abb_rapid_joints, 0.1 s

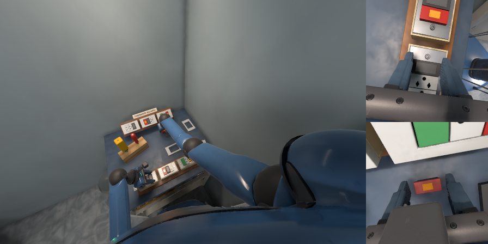R joints -16 41 38 -3 -59 7, 703 -41 38, 33 6 -94, 18 -98 0, 62. L joints 0 -16 118 30 -95 104, 356 105 70, 9 -49 -86, -98 -17 0, 46. Torso joints 750. Base. Camera 105 -21 850, 60 -18 -78, -28 -96 0
T_ROB_R: MoveAbsJ [-16.4,41.0,38.2,-2.5,-59.4,7.1], vmax, fine, tool0;
T_ROB_R: g_MoveTo 61.7;
T_ROB_L: MoveAbsJ [-0.1,-15.8,117.6,29.7,-94.9,104.5], vmax, fine, tool0;
T_ROB_L: g_MoveTo 45.7;
Set_torso [750.0];
Set_base [0.0,0.0,0.0];

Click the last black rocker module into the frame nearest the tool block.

T_ROB_R: MoveAbsJ [-16.4,41.3,36.7,-2.6,-58.1,7.2], vmax, fine, tool0;
T_ROB_L: MoveAbsJ [0.0,-15.7,118.0,29.6,-95.7,104.8], vmax, fine, tool0;
T_ROB_L: g_MoveTo 36.7;
Set_base [0.0,-0.1,0.0];
